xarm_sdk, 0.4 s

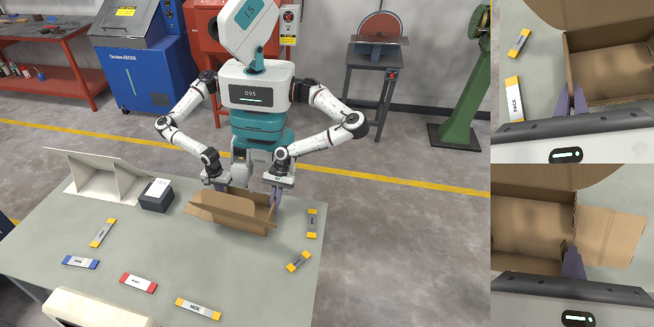R 457 -61 833, 0 9 -100, -8 -99 -9, 0. L 465 179 835, 52 -3 -86, -7 -100 0, 9. Base. Camera 1276 380 1869, -70 -27 -67, -30 95 -7
right.set_servo_cartesian([457.0, -61.1, 833.2, -175.1, 0.2, -4.8])
right.set_gripper_position(0)
left.set_servo_cartesian([464.8, 178.6, 835.4, -179.8, -31.2, -4.3])
left.set_gripper_position(58)
base.move(0.0, 0.0, 0.0)

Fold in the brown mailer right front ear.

right.set_servo_cartesian([429.2, -0.3, 820.6, -174.9, -0.1, -5.0])
right.set_gripper_position(11)
left.set_servo_cartesian([462.4, 179.7, 823.5, -179.6, -31.0, -5.3])
left.set_gripper_position(0)
base.move(0.2, 0.0, 0.0)
